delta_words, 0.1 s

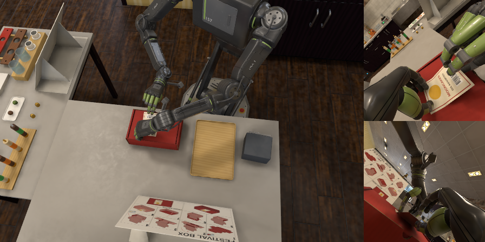R -185 1114 591, -33 44 -83, -2 -89 -46, 25, tips 17 25 125, 23 65 126, 6 66 125, -10 40 66, -21 39 60. L -203 1142 494, 0 100 0, 99 0 -14, 27, tips 16 -24 124, 21 -65 125, 5 -68 124, -12 -70 122, -28 -73 109. Base. Camera 2011, -3 90 43, 100 4 0

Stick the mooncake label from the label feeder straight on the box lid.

R up 1 away 7 tipaway 0 close 3t497504499i500500500m500499500r500500500l500500500 L right 3 down 15 tipaway 0 close 3t500495500i500498500m500499500l500500500 B500500500
